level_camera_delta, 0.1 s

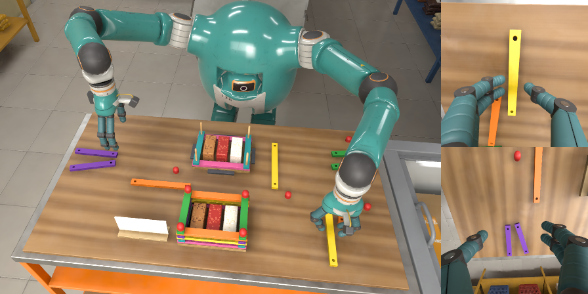R -283 686 675, 0 100 0, -10 0 -99, 90, tips 0 -54 146, 12 53 147, -12 53 147. L 287 792 438, 2 100 0, -99 2 13, 31, tips 0 24 145, 12 -23 146, -12 -24 147. Base. Camera 839, 0 74 67, 100 0 0

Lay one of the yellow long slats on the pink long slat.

R500500500500500500501t500499500i500500500m500500500 L503510498500500500492t500496500i500504500m500505500
